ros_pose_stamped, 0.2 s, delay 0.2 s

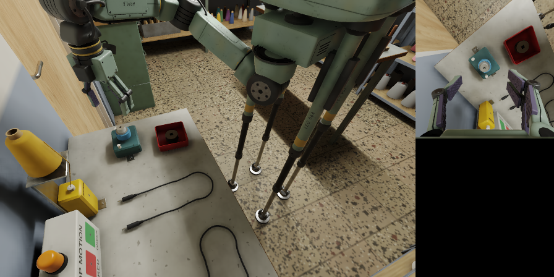R 668 -199 172, 0 0 -100, -60 80 0, 90. Base. Camera 751 318 530, -43 -51 -74, -77 64 1
pose: {position: {x: 0.6683, y: -0.1988, z: 0.1723}, orientation: {x: -0.314, y: 0.949, z: 0.000, w: 0.002}}
gripper: {position: 0.0897}
base: {forward: 0.0000, left: 0.0000, turn_left: 0.000}

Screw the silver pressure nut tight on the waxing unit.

pose: {position: {x: 0.6683, y: -0.1988, z: 0.1773}, orientation: {x: -0.315, y: 0.949, z: 0.000, w: 0.001}}
gripper: {position: 0.0896}
base: {forward: 0.0001, left: 0.0000, turn_left: 0.000}
